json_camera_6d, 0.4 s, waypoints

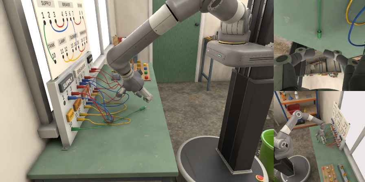R 32 34 915, 41 60 69, -64 -35 68, 22, tips 0 -24 158, 30 125 157, 0 21 160, -30 123 158. Camera 479, -4 -91 -41
{"arm": {"position": [0.032, 0.034, 0.915], "rotation": [-0.653, 0.719, -0.238, -0.640, -0.355, 0.682], "gripper": 0.022, "thumb": [0.000, -0.024, 0.158], "index": [0.030, 0.125, 0.157], "middle": [0.000, 0.021, 0.160], "ring": [-0.030, 0.123, 0.158]}}

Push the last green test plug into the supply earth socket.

{"arm": {"position": [0.031, 0.039, 0.917], "rotation": [-0.658, 0.714, -0.241, -0.638, -0.357, 0.682], "gripper": 0.022, "thumb": [0.000, -0.024, 0.158], "index": [0.030, 0.124, 0.157], "middle": [0.000, 0.021, 0.160], "ring": [-0.030, 0.125, 0.157]}}
